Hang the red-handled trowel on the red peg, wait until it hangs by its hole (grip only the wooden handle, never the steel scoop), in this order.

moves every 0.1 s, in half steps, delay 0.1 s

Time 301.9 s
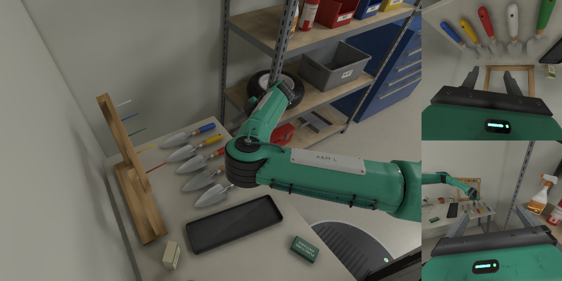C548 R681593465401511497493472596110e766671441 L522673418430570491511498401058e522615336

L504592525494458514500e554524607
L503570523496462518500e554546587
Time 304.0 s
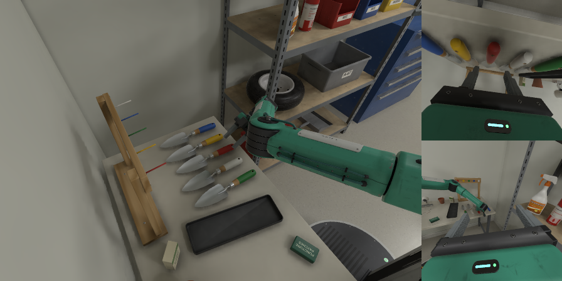C548 R681593465401511497493472596110e766671441 L519703426428558461547500412058e540629366

L485536492
L491530491
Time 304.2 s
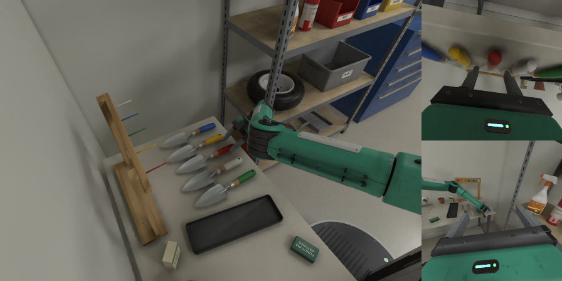C548 R681593465401511497493472596110e766671441 L517706426428558461547500412058e540630366

L495518496
L498510496
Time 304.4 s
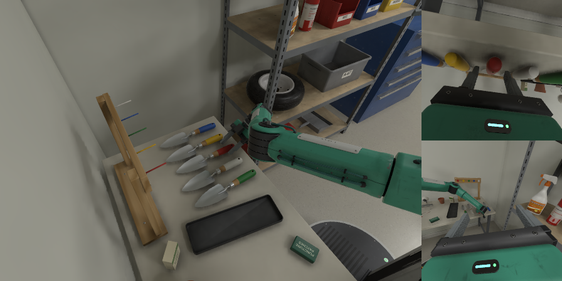C548 R681593465401511497493472596110e766671441 L516711425428557461547500412058e541633366

L498504496
hold
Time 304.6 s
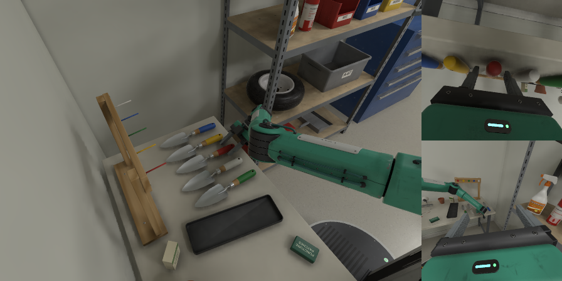C548 R681593465401511496493472596110e766671441 L516711425428557462547500412058e541633366

hold
L501498497500500500460
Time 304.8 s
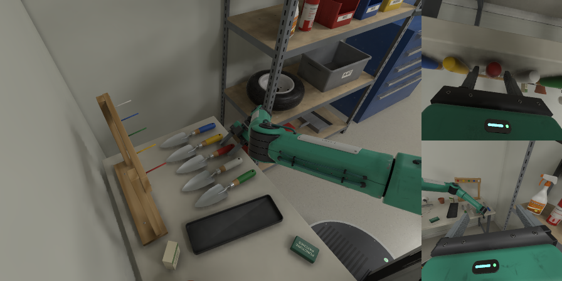C548 R681593465401511496493472596110e766671441 L515712425428557462547500412058e541633366

L501498497500500500460
L501498497500500500460
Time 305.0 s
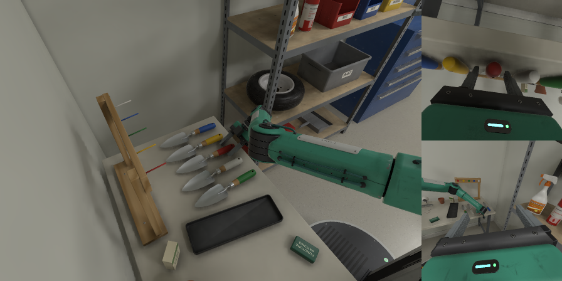C548 R681593465401511496493472596110e766671441 L516712425428557462547500412052e541633366

L499498498500500500469
hold
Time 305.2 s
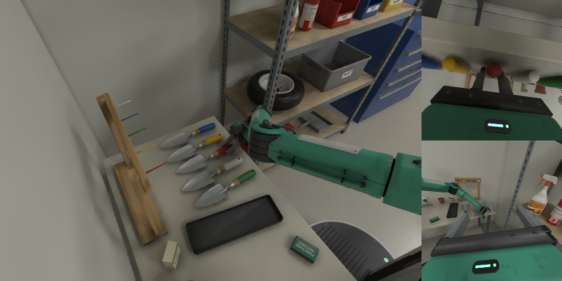C548 R681593465401511496493472596110e766671441 L516712425428557461547500412029e541633366

L499490498
L501476497
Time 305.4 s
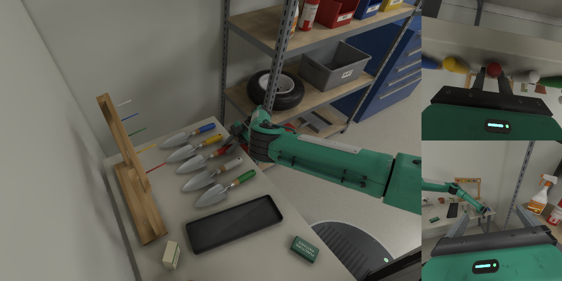C548 R681593465401511496493472596110e766671441 L515712425428557461547499412028e541633366

L502450499
L504430500
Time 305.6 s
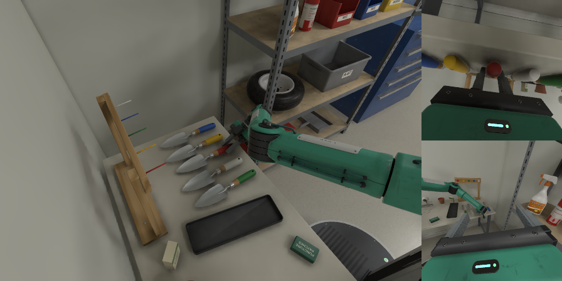C548 R681593465401511496493472596110e766671441 L516709425428558462547499412028e540631365

L505422502
L508428503
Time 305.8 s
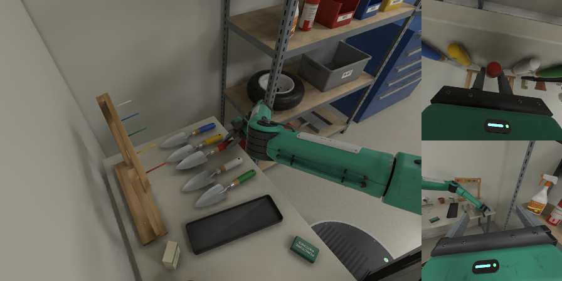C548 R681593465401511496493472596110e766671441 L516701425428558462547500412028e538626364

L507446501
L504466500
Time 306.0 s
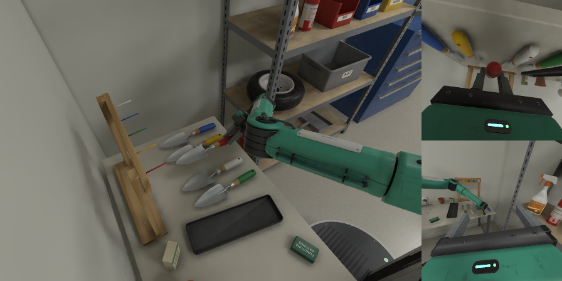C548 R681593465401511496493472596110e766671441 L517695426428558462547500412028e537624364

L502484499
hold
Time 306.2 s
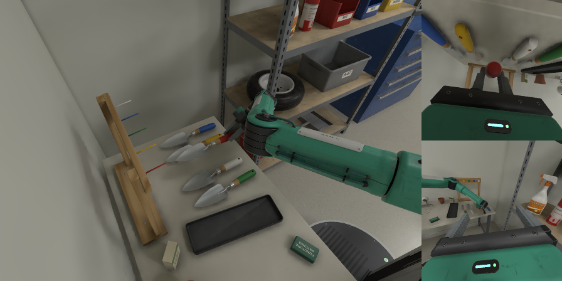C548 R681593465401511496493472596110e766671441 L518691426428558461547499412028e536622363

hold
hold
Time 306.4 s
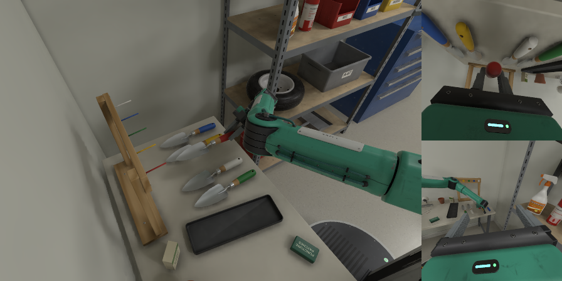C548 R681593465401511496493472596110e766671441 L518691426428558461547499412028e537622364

L497484490495508498500
L494468485486518494500e487458489
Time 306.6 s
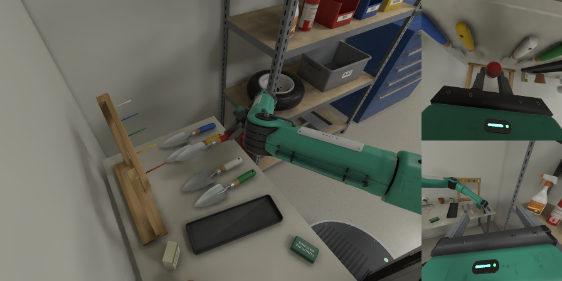C548 R681593465401511496493472596110e766671441 L518690426428558462545498411028e536621363

L490448476478528489500e479428482
L486434469470536486500e473426471
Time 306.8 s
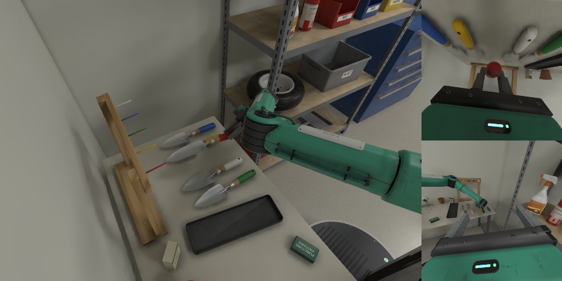C548 R681593465401511496493472596110e766671440 L517687424427558464539492408028e535618362

L481422460463544481500e465428451
L478414453459550478500e465422433
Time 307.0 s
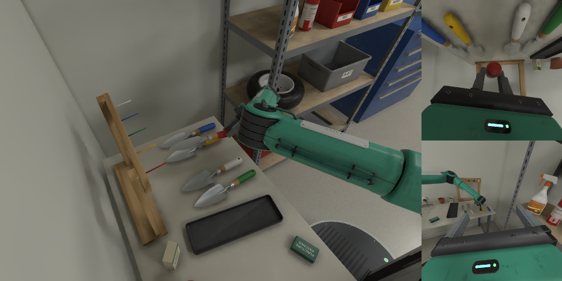C548 R681594465401511496493472596110e766671441 L515680421425558468524479405028e532610359

Re499498498 L477410447459552478500e468418426
L477418444457554478500e473426422
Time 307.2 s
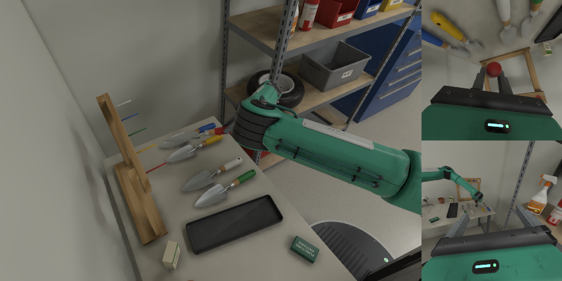C548 R681594465401511496493472596110e766671441 L513671416425561474503464407028e528601351

L475418443457552478500
L474426441458552479500
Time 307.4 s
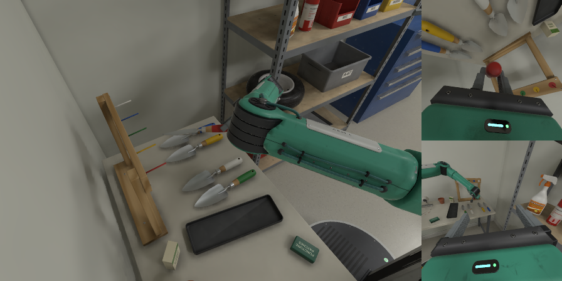C548 R681593465401511496493471596110e766671440 L509661409426565479476447419028e523590338

L473426440458554479500
L472430438456554480500
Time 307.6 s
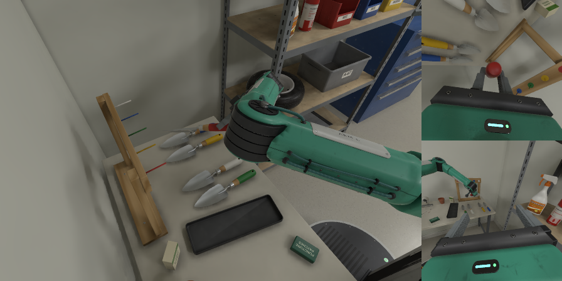C548 R681593465401511496493472596110e766671440 L507655404428567482462440429028e522587333

L470436434458554479500
R501498497 L470440434458554479500
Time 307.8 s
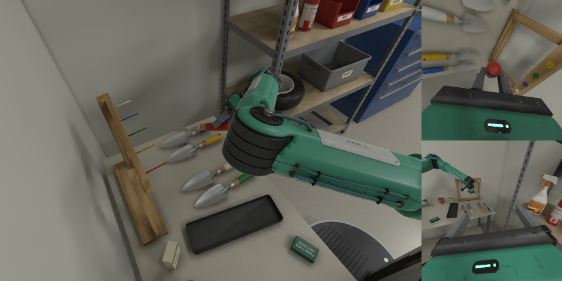C548 R681593465401511496493472596110e766671440 L504647396431571486440434455028e521580316

L467446434458554479500
L467450434458554479500
